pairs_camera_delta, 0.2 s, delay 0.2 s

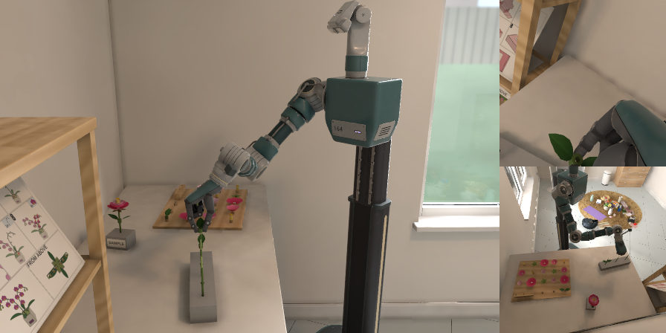R -142 174 1280, 2 100 8, -99 3 -12, 1, tips 15 34 124, 16 56 125, 6 45 63, -10 43 56, -22 42 51. Base. Camera 727, 0 -96 -28

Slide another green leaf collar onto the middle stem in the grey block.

position x=-1 y=+8 z=+3 rotation rx=+0.5 ry=+0.0 rz=+0.0 grip=-1 thumb thumb_x=+2 thumb_y=+11 thumb_z=-3 index index_x=+2 index_y=-10 index_z=-4 middle middle_x=+0 middle_y=-1 middle_z=+0 ring ring_x=+0 ring_y=-1 ring_z=+0 little little_x=+1 little_y=-1 little_z=+0 | base forward=+0 left=+0 turn_left=+0.0
